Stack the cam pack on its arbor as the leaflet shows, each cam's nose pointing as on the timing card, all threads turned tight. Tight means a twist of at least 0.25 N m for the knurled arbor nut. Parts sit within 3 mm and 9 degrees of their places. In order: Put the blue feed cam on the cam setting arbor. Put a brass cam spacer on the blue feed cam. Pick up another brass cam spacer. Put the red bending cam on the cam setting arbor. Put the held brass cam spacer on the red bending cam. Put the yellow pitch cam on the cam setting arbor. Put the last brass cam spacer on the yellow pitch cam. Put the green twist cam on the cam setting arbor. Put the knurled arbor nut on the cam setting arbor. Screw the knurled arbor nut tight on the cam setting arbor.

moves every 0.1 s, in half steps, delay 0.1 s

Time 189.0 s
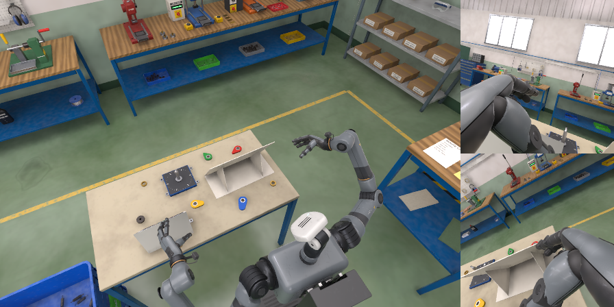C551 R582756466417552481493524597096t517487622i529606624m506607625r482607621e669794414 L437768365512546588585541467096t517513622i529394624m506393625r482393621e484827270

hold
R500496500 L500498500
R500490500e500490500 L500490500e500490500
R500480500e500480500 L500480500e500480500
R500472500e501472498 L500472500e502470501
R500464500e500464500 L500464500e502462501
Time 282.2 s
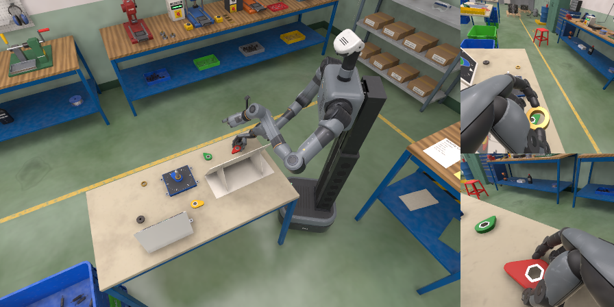C551 R504852551463576447426510566029t517516623i527580625m506544570r487540562e616788599 L494771536476574563588489546019t518478608i526430609m506455567r487458559e573755441

hold
R504510501m500500497r500501497 L499500498
R504502501 L498492479502496501500
R504490501m500500497 L497482455506492502500
R504476501m500501498r500501499 L495472432510486503500
R502458499 L498464418509484505500e538482449
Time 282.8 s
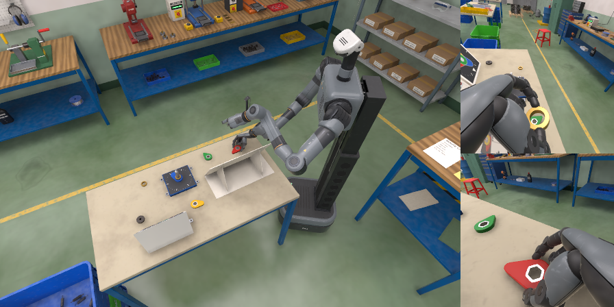C551 R504852551464577447426511567029t515516623i526579625m506544565r487541558e616788600 L493769531474573563587489548019t518478608i526430609m506455567r487458559e575755438

R503438497t505519497m500501499r500501499 L498460410509482505500e541476446
R511426499500496500500 L497458407511480505500e548478445
R537430503498488501500 L495458405510480507500e550478450
R567440506496480501500e548496569 L495458407510480507500t501499500i499505498e551476455
R583448508496476501500e556488577 L497460413510482507500e547476462
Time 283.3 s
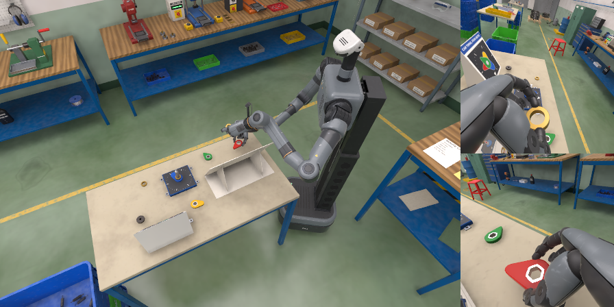C551 R508836551466576445424511564029t515516623i526579625m506545564r486542557e620788607 L491759507459565564578488562019t518478608i526430609m506455567r487458559e587749424

R586450513497472503500e553478581 L497464420508484507500e543478469
R583448517498470501500e548468583 L496472436505486506500t501498499e534484477
R578448517496470501500e542460584 L497480455503490503500
R570450517496472501500e535454577 L497490476501494502500
R564456515498476501500e529450569
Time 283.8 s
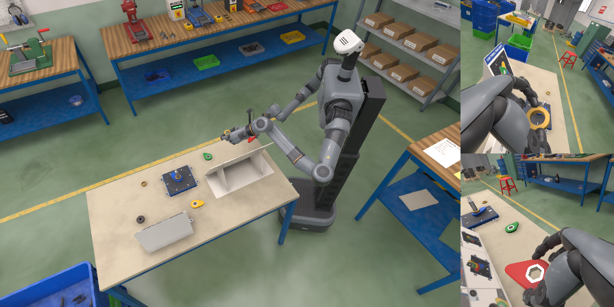C551 R530822554479575437410511543029t515516623i526579625m506545564r486542557e634781629 L490750487448558562570487571019t518479608i526431609m506455567r487458559e598744416

R553464512498482501500
R539474510498486499500 L502500501
R522486504498492499500t505519497
hold
hold
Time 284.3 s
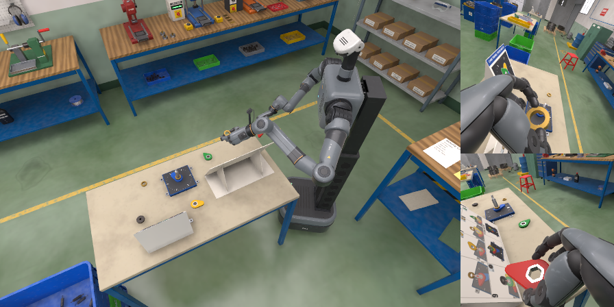C551 R543814557489573433405512528029t515516623i526579625m506545564r486542557e640772641 L490749486446557562569487571019t518479608i526431609m506455567r487458559e598744416

hold
B500500499
B500500492
B500500480
B500500464
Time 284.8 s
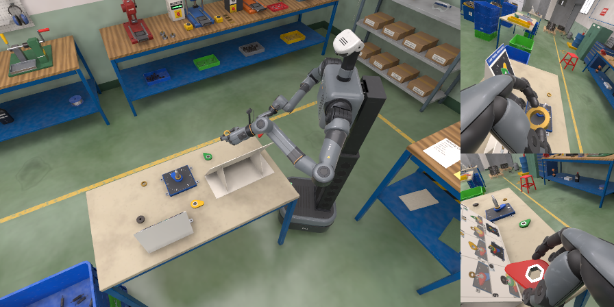C551 R543814557489573433405512529030t516516624i526579625m506545564r486542557e641772641 L489749487447558562569487571019t518479608i526431609m506455567r487458559e597744416

R501498504 L501500504 B500500450
L500498506 B500500440
L500498506 B500500433
R501498502 B500500428
B500500426
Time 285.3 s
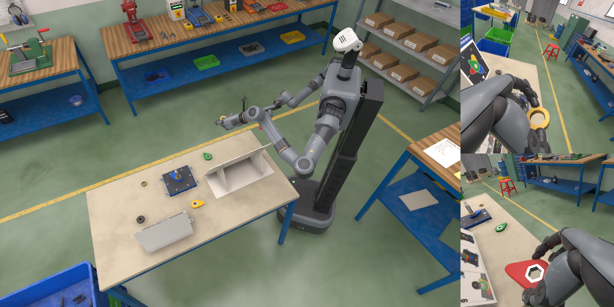C551 R550814577476573436412512546030t516516624i526579625m506545564r486542557e661772642 L484749519459558571581487557019t518479608i526431609m506455567r487458559e577744429

B500500427
B500500431
B500500438
B500500449
B500500462
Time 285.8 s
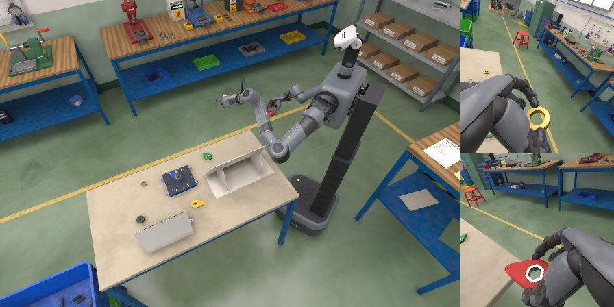C551 R565814603460573445427512567030t516516624i526579625m506545564r486542557e690772635 L486749563479558579593487534019t518479608i526431609m506455567r487458559e552744452

B500500475
R499498496 L500500494 B500500489
L498500493
hold
hold
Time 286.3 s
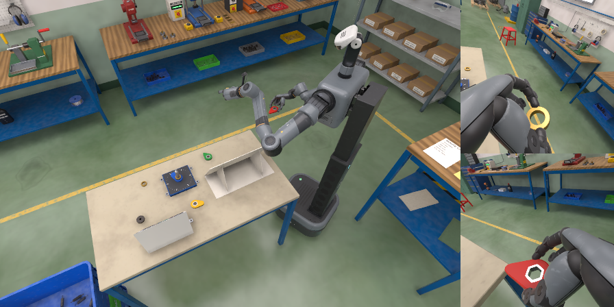C551 R572814609456573448433512573030t516516624i526579625m506545564r486542557e698772632 L489749577486558581596487526019t518479608i526431609m506455567r487458559e546744461

hold
L502498501
R500498500
Rt505519496
hold
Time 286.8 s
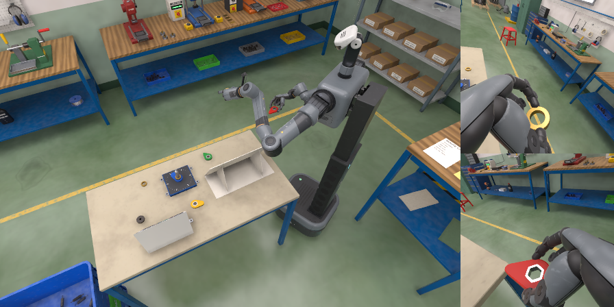C551 R571814609456573448433512573030t516516624i526579625m506545564r486542557e698772632 L489749576486558581596487526019t518479608i526431609m506455567r487458559e546744460

hold
B502500497
B507500489
B514500475
L498502506 B523499460
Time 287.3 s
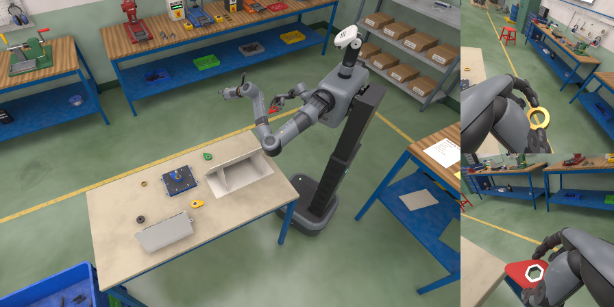C551 R571814610455573449434511574030t518516623i526579625m506545564r486542557e698772632 L489749578487557581596487525019t518479608i526431609m506455567r487458559e545744462

R498502508 B530498447
R500502508 L497504511 B536498439
R502500507 L500502508 B540497433
L503498503 B543497429
B545497426
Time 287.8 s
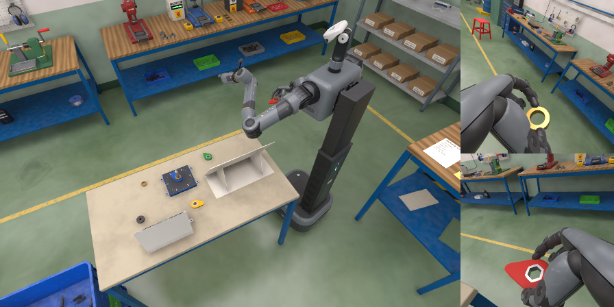C551 R578814641445573460452512587030t518516623i526579625m506545564r486542557e708772633 L490750628506558582599487502019t518479608i526431609m506455567r487458559e515744508

B545497427
B543497429
B539497435
B534498444
B528498455
